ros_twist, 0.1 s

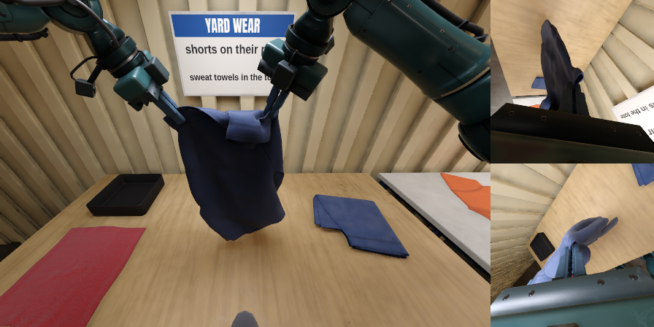R 503 -60 1324, 42 26 -87, -41 -80 -44, 4. L 499 154 1311, 40 -38 -83, 92 17 36, 3. Base. Head 0 32. Camera 119 0 1421, 85 0 -53, 0 -100 0

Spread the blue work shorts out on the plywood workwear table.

right_twist: {linear: {x: 0.002, y: 0.004, z: -0.005}, angular: {x: 0.03, y: 0.02, z: 0.00}}
right_gripper: {position: 0.044}
left_twist: {linear: {x: 0.000, y: 0.000, z: 0.000}, angular: {x: 0.00, y: 0.00, z: 0.00}}
left_gripper: {position: 0.000}
cmd_vel: {linear: {x: 0.000, y: 0.000}, angular: {z: 0.00}}
head: {pan: 0.00, tilt: 0.00}
